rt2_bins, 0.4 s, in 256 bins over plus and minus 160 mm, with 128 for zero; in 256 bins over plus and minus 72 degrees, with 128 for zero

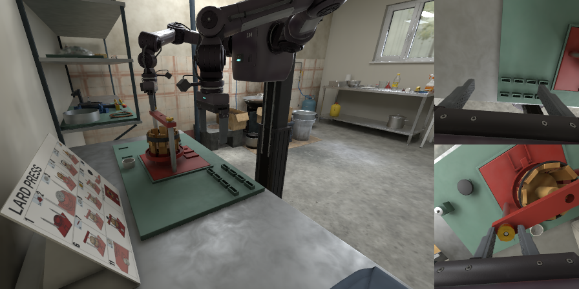R 555 -156 271, 0 0 -100, 39 92 0, 38. L 505 331 265, 0 0 -100, 0 -100 0, 110. Base. Camera 785 830 451, -48 -80 -36, -86 51 0

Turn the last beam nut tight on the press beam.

0 127 128 128 128 128 170 154 128 128 128 128 128 128 0 128 128 128
